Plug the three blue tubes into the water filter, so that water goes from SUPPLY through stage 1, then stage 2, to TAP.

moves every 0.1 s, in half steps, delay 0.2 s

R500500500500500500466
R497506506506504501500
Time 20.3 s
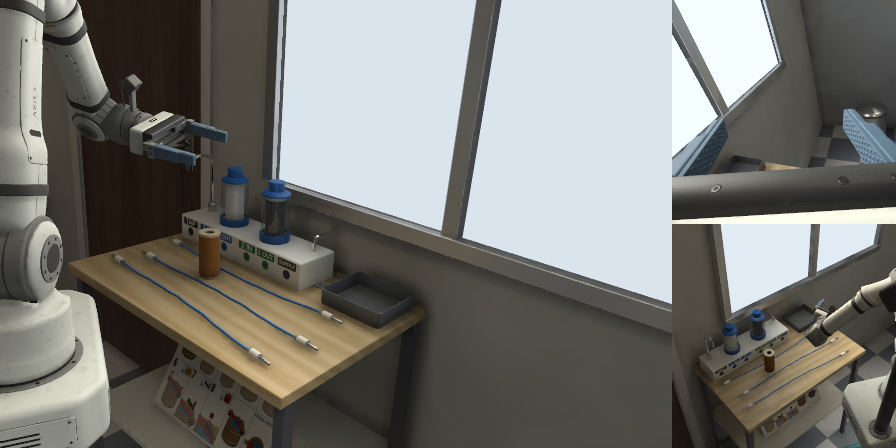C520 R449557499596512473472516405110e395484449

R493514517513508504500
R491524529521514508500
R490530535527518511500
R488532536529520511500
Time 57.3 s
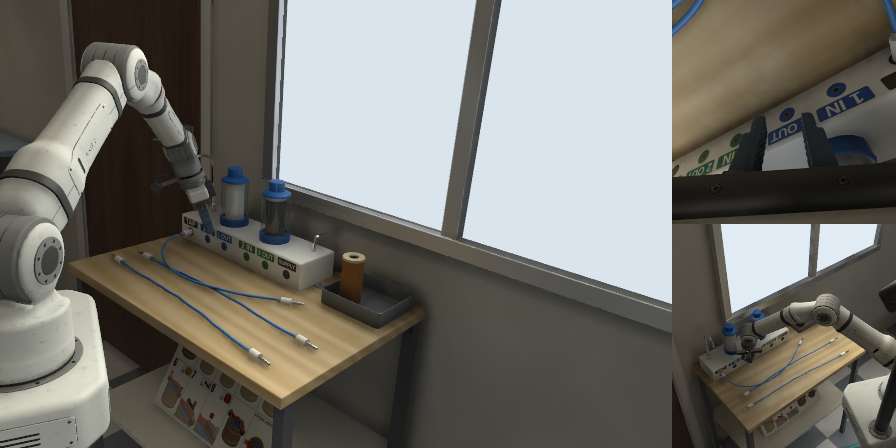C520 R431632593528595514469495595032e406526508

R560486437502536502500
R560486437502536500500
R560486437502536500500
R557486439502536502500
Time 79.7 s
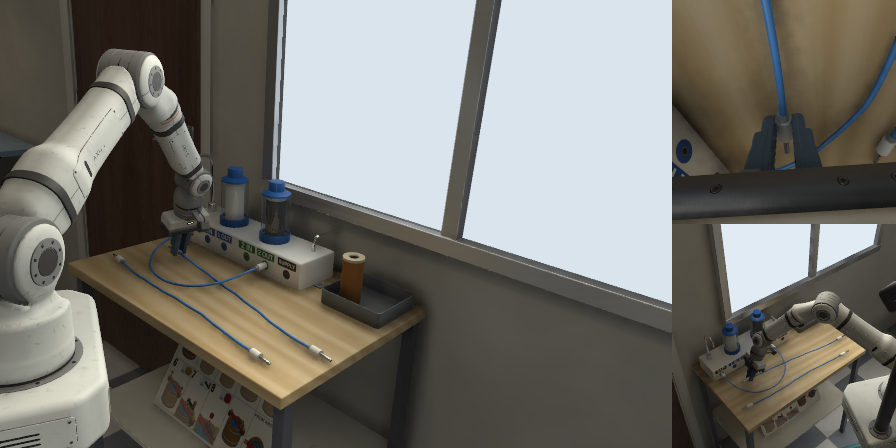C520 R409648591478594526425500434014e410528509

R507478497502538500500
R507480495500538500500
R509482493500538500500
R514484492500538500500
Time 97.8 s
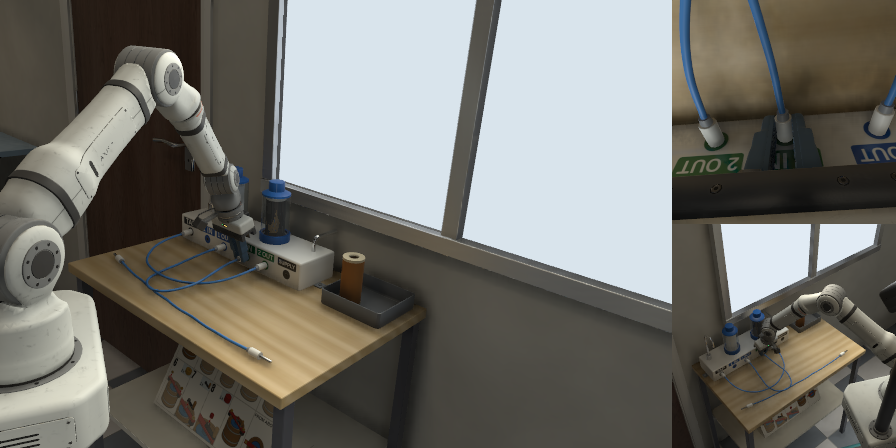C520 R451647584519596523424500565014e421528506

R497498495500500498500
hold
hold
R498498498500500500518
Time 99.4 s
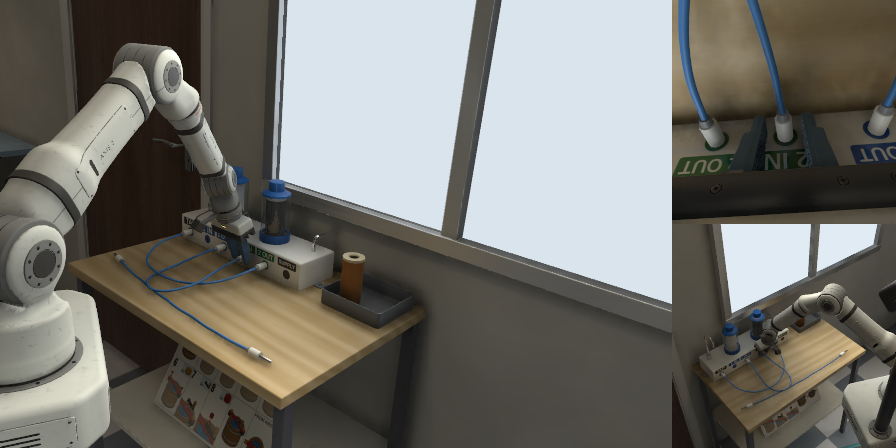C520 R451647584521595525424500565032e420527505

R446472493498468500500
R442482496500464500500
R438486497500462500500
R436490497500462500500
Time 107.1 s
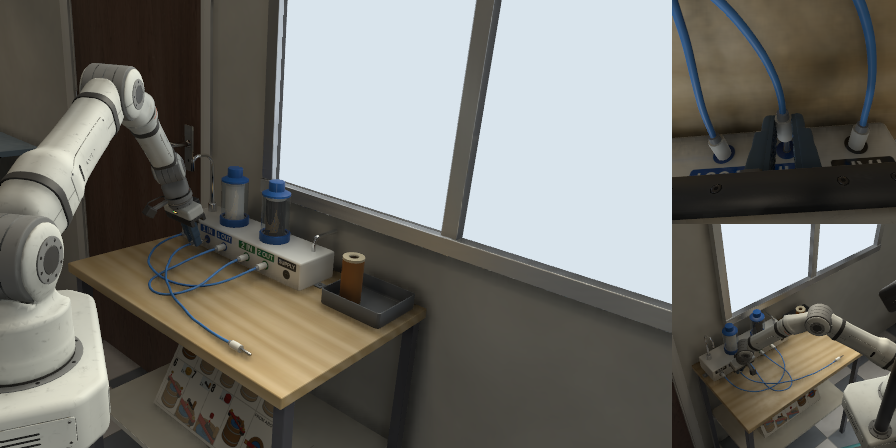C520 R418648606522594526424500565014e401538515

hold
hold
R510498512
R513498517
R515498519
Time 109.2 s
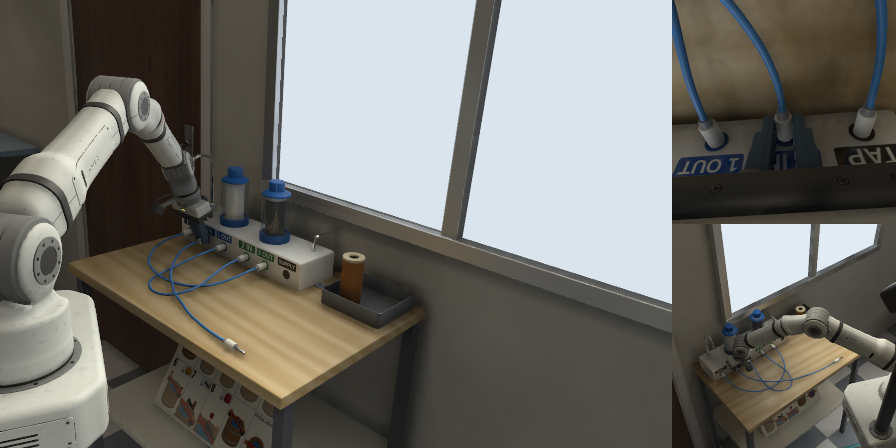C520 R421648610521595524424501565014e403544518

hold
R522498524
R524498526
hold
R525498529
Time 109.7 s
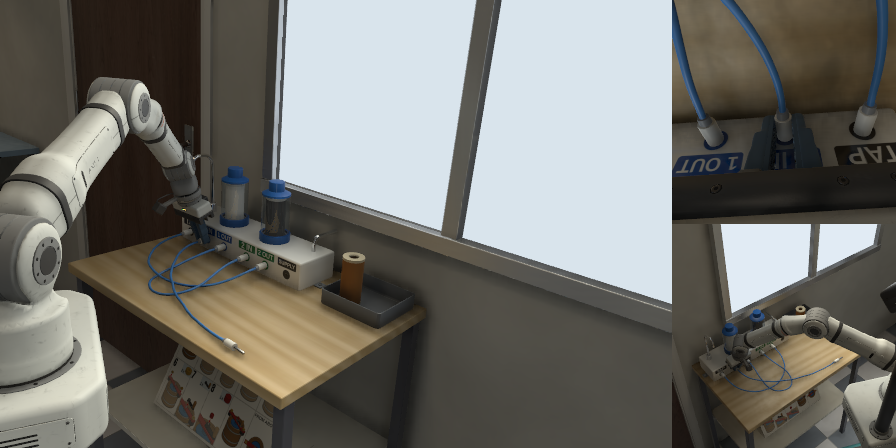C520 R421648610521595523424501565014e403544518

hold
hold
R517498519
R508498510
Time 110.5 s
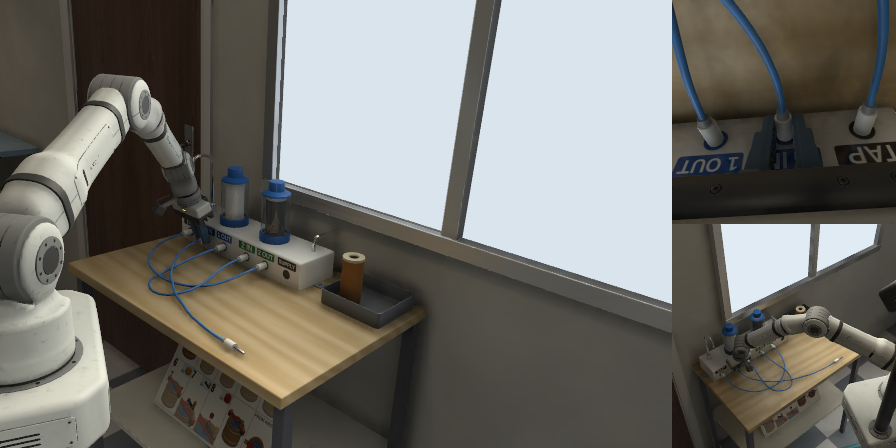C520 R421648610522594525424500565014e403542517

hold
R498498498500500500518
hold
hold
R500498500
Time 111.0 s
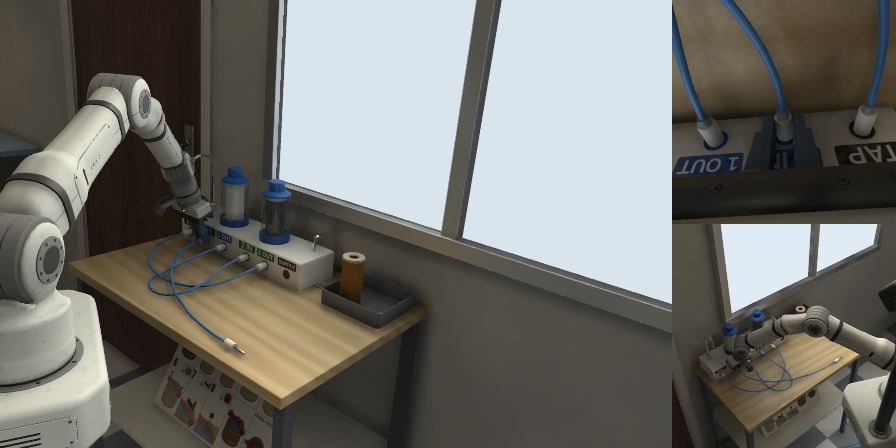C520 R421648610522594526424500565017e403542517

hold
hold
hold
R496478485500504500500
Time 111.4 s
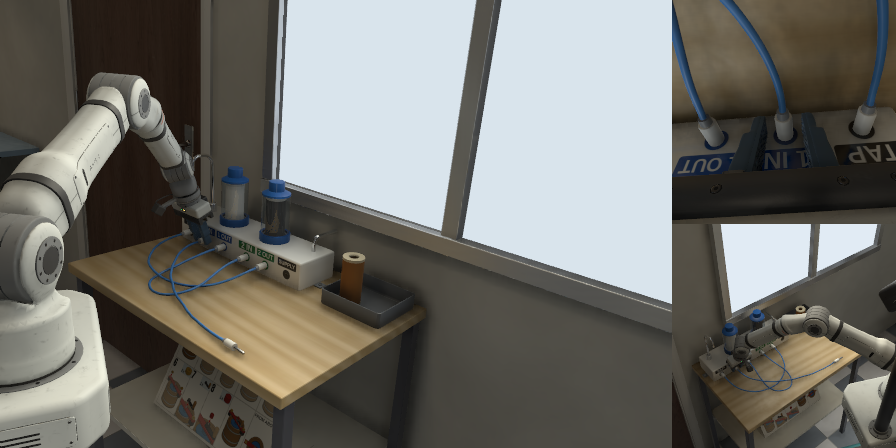C520 R421647610522594526424500565032e403541517

R498458465500508500500
R506456440500520500500
R516470422500530500500
R524482411500536500500
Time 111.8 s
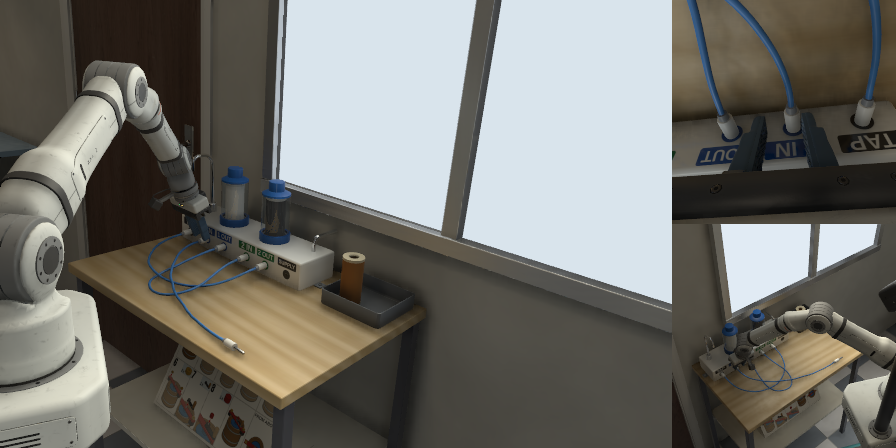C520 R421642605523594525427500568032e402536514

R528488407500538502500
R531494406498538502500
R531498406498538500500
R528498407500538500500
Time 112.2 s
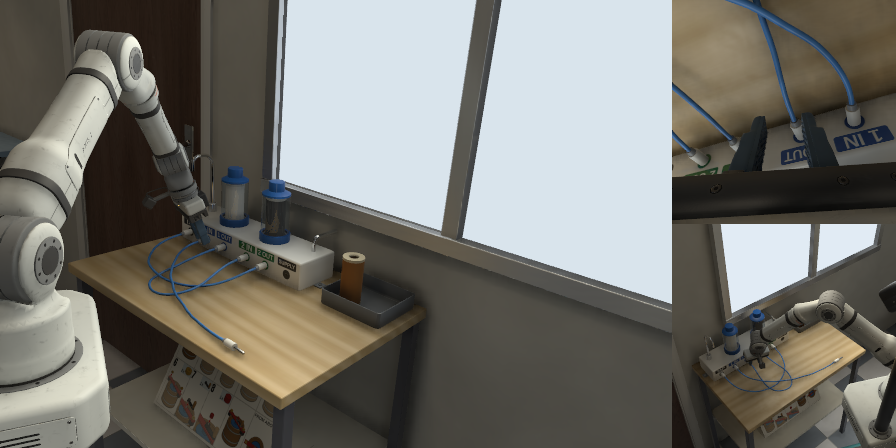C520 R428638583529594517451500587032e404520504

R528496407500536502500
R530496408498536502500
R528496407498538502500
R529496406500538500500
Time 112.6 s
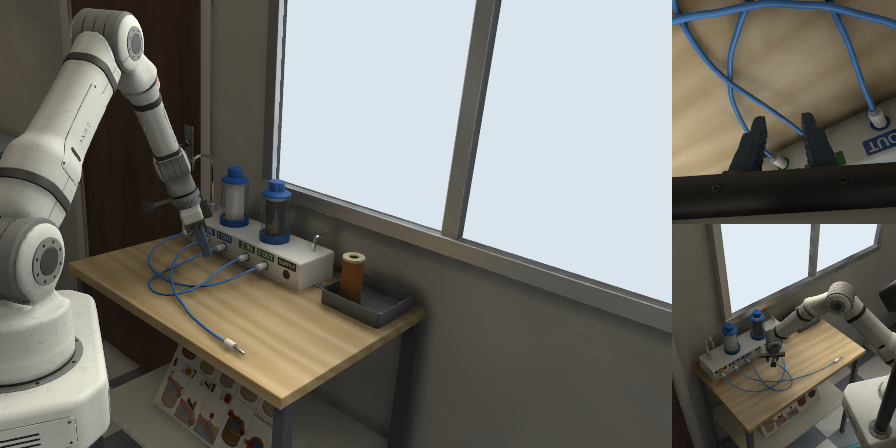C520 R434637565532594509474499597032e406514498

R529496406500538500500
R528496407498538502500
R528496407498536502500
R528496407500536500500
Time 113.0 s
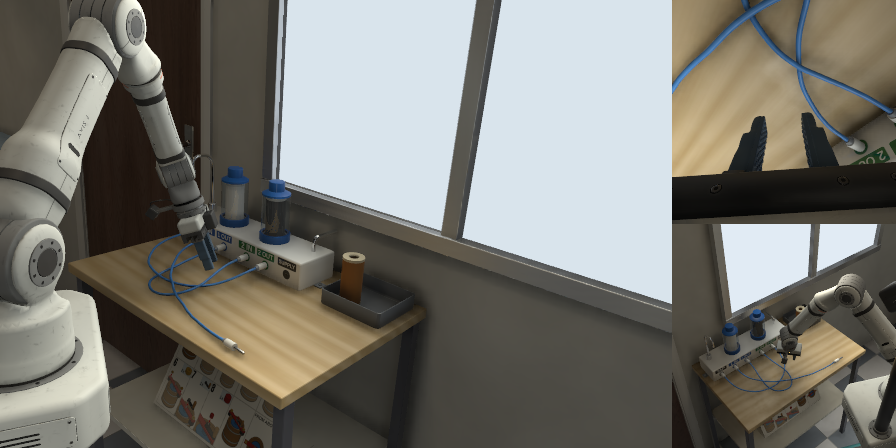C520 R441636542532595498506500600032e410506489

R528496407500538500500
R526496407500538502500
R526496407500536502500
R528498407500536500500
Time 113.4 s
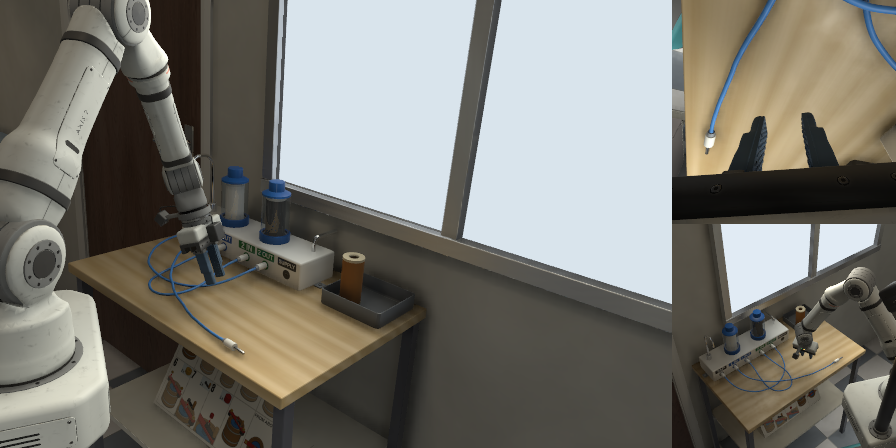C520 R447635521530595490534499594032e414501481

R528500407500538500500
R526506411500536502500
R524516421500532502500
R518528444498524500500
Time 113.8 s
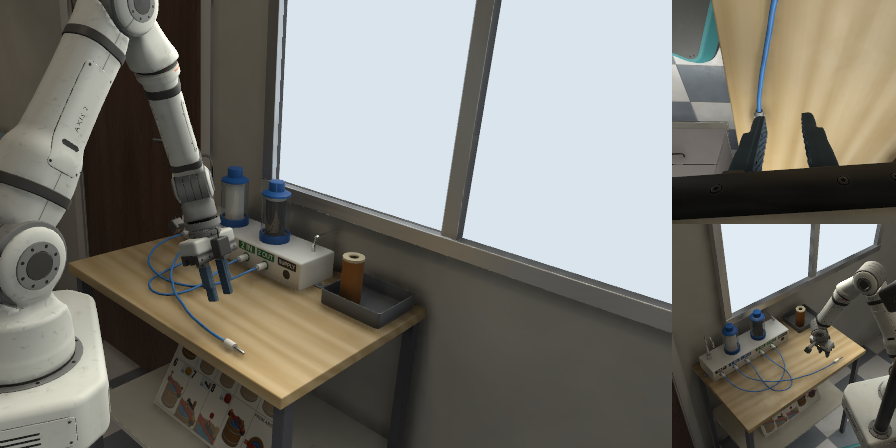C520 R453636501525595482558500581032e420497473

R512534468498516500500
R507524485
hold
hold
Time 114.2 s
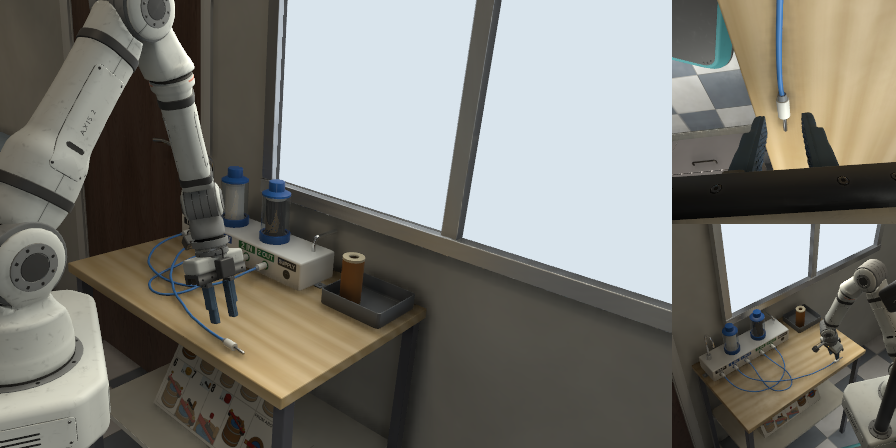C520 R456641493522595479569500573032e424499474

hold
R503518496
R507538493
R510544492
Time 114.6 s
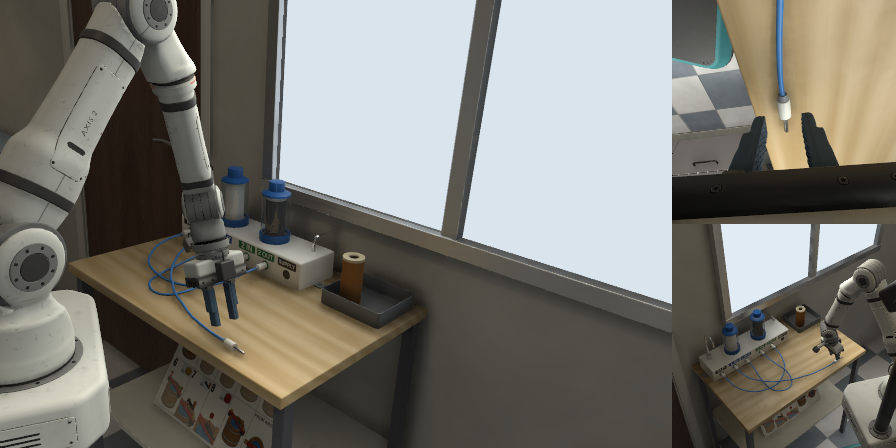C520 R457642493523595479568500573032e425500475

R510538492
R505528493
R505520495
R502512498
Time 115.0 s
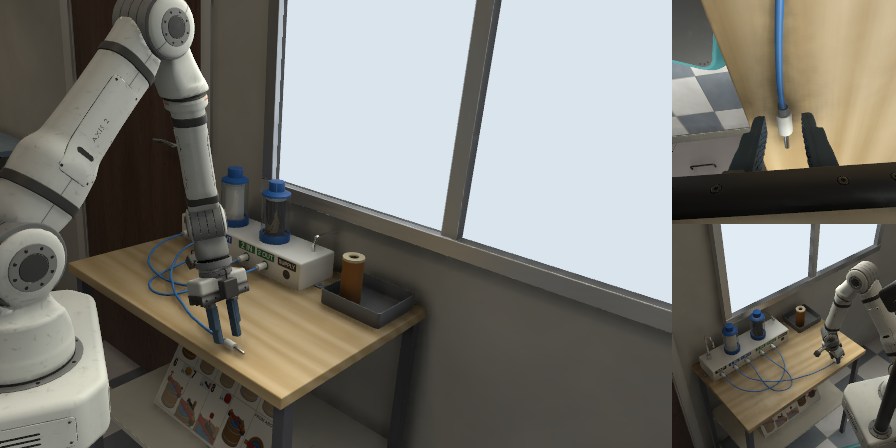C520 R459651491522595479568500573032e431506481

hold
hold
R500498500500500500468
hold
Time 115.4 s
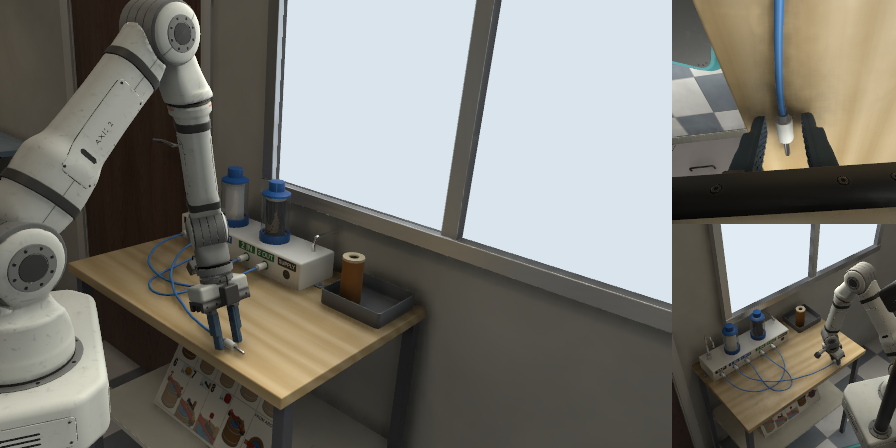C520 R459653490523595479569500573032e432508482

hold
hold
hold
hold
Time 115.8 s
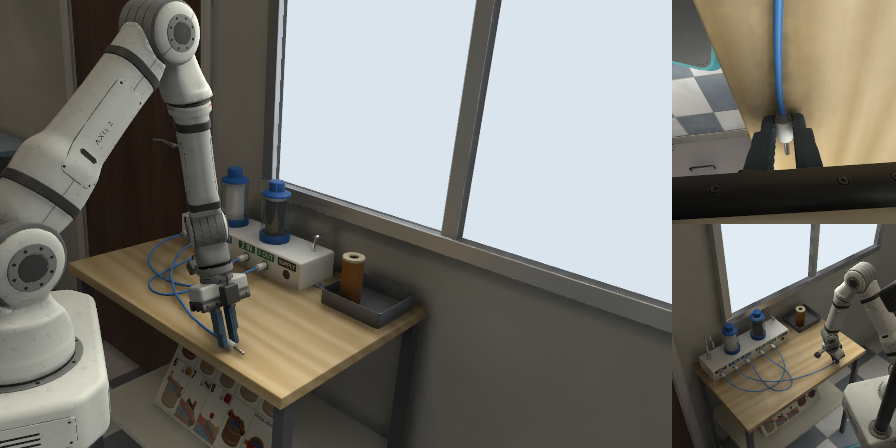C520 R459653490522595479569500573014e432507482

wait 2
R500480500500494500500
R501462504500486500500
R500456512500478498500
R502460523500470500500
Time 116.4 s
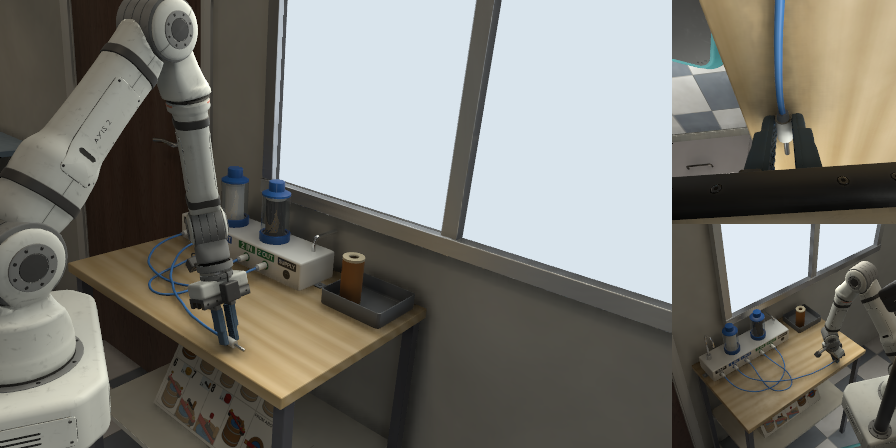C520 R459649491523595480565500576014e430504479

R506466534500464500500
R507472540500464500500
R506480546500464500500
R508486550500464500500
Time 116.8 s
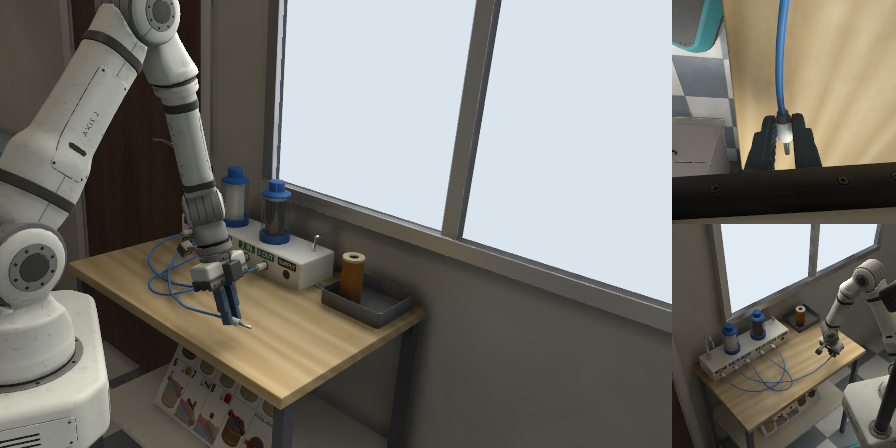C520 R460641498528595487544500590014e425500475

R509492552500464500500
R507496552500464500500
R507498552500462498500
R507498552500462498500
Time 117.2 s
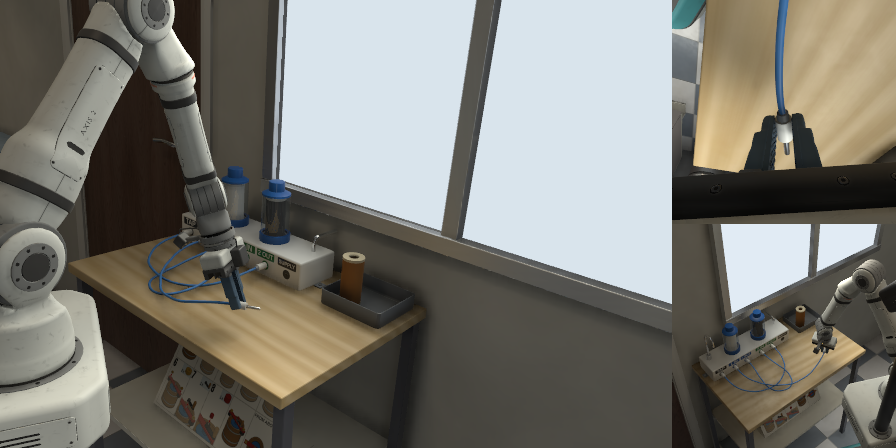C520 R461639509530595494518500598014e424500476

R507498552500464500500
R507498552500464500500
R508500550500464500500
R508500550500464500500
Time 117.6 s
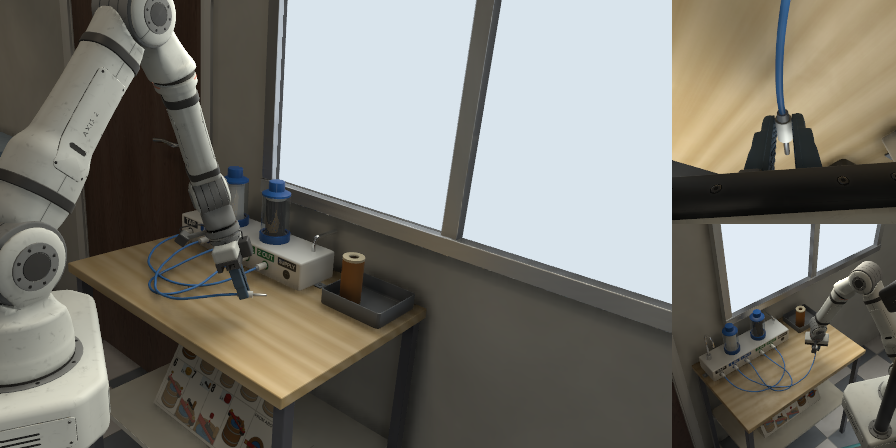C520 R463639520531595503489500599014e424502479

R507500552502464500500
R507502552500462500500
R508504550500462500500
R508504550500464500500
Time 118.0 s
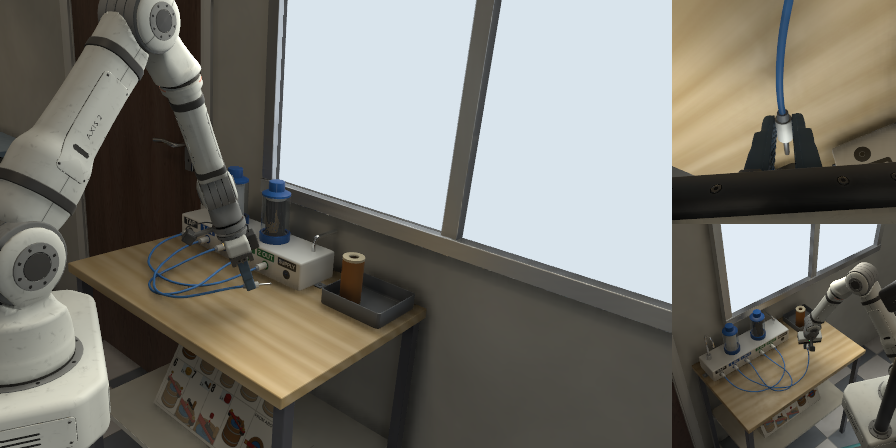C520 R464640532529595512462500592014e425504482

R510506548500464500500
R512510549500464500500
R513514543500464498500
R514516537500468498500
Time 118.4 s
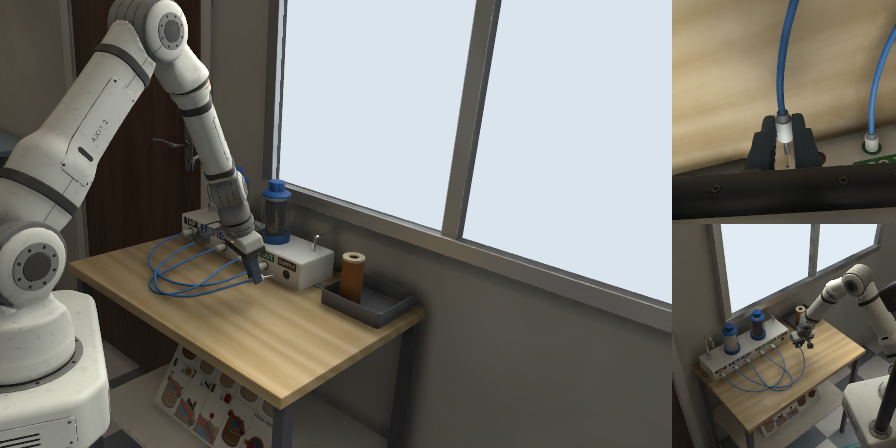C520 R466641543524595519438500579014e428508486

R513518529500476500500
R513518519500484500500
R507512509500490500500
hold
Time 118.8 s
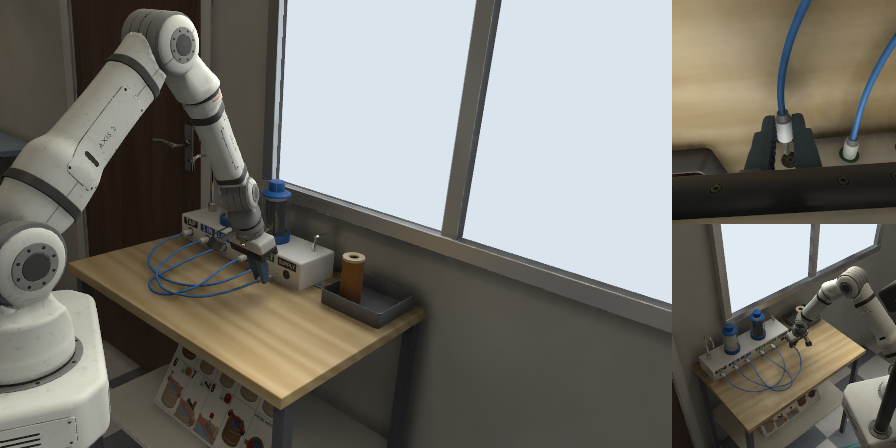C520 R469645549521595523425500566014e431513489

R500498500
hold
R502500500
R509506508
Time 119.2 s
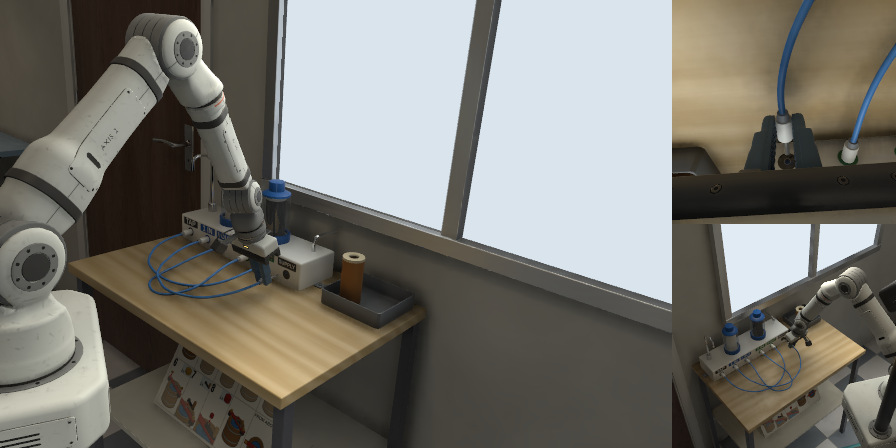C520 R469646550520595524424500565014e432514489

R516510515500502500500
R517508519
R517502519
R517498519
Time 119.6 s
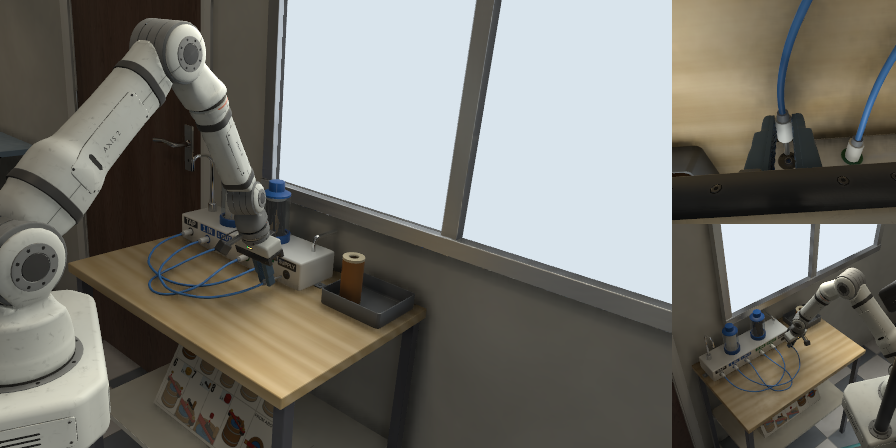C520 R472647553520595523424500565014e433516491

R517500519
R515500517
R512498512
R509498508
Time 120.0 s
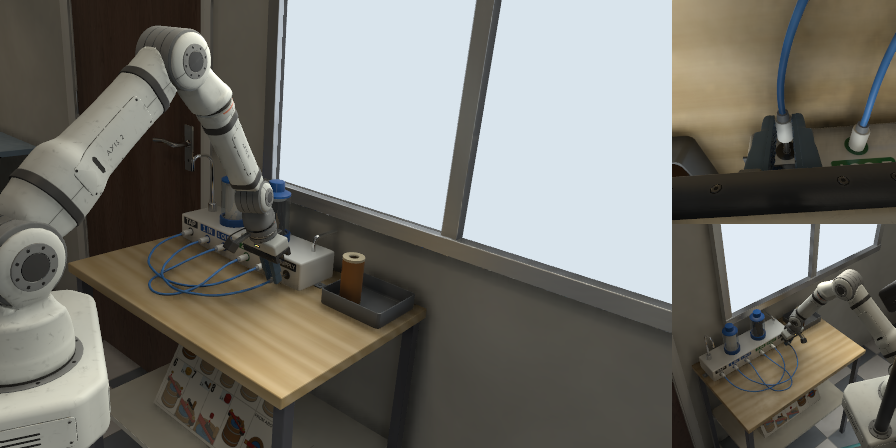C520 R476647557520595523424500565014e435519493

hold
hold
hold
R507498507
R510496512
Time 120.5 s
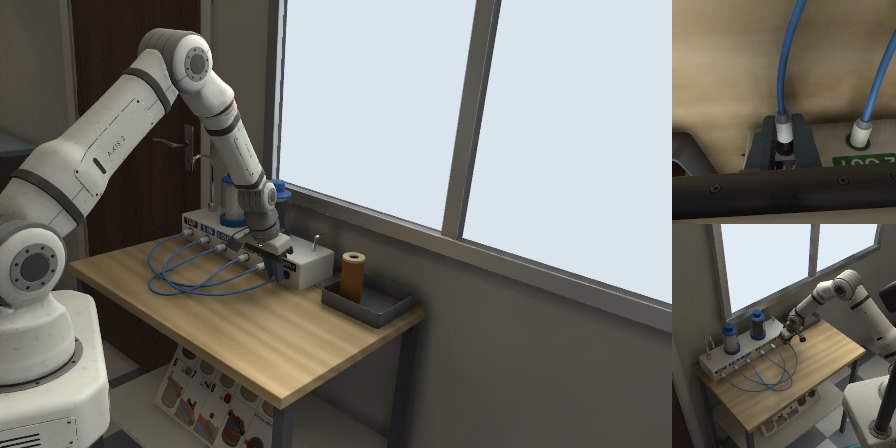C520 R476647557520595523424500565014e435519493

R514496515
R514496515
R513498517
R515498517505500497500
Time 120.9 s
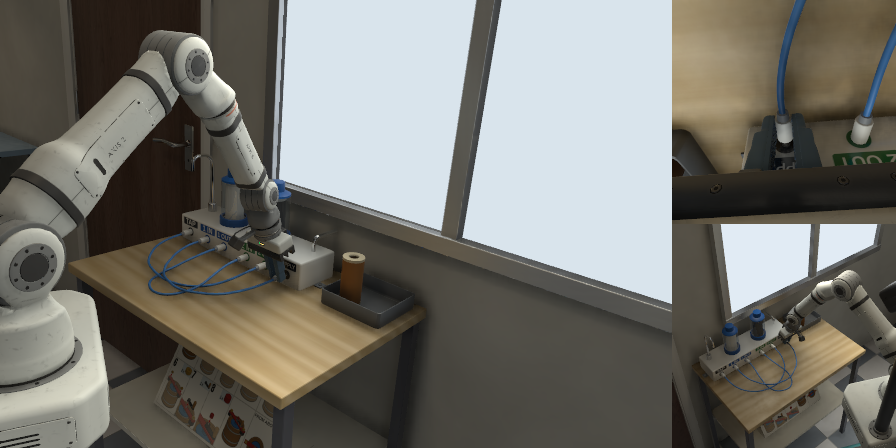C520 R477647558519596522424500565014e436520494

R515498517
R515498517
R515498517
R515498517
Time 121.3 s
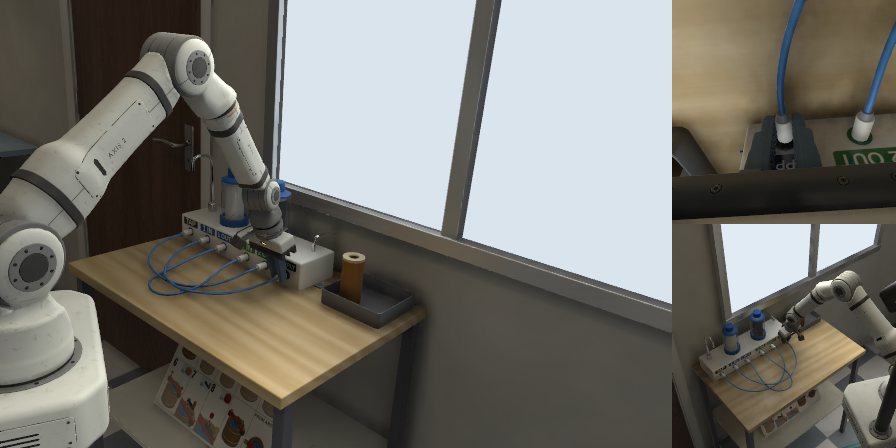C520 R478647559519596522424500565014e436521494

R515498517
R515498517
R515498517
R515498517
